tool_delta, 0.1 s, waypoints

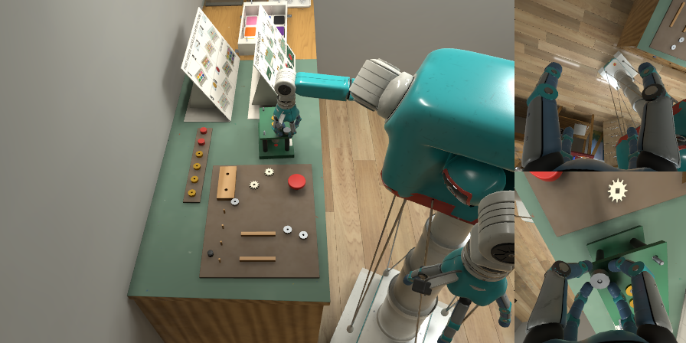R 43 1048 1046, 1 100 1, -44 0 90, 36, tips 0 -24 123, 24 0 123, 0 25 123, -25 0 123. L 276 658 264, 0 100 0, -88 0 48, 126, tips 0 73 123, 73 0 123, 0 -73 123, -73 0 123. Base. Camera 1165, -4 77 64, 100 6 0

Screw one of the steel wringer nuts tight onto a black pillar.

R500500499500500425499t500501500i500500500m500500500r501500500 L501500500 B499500500
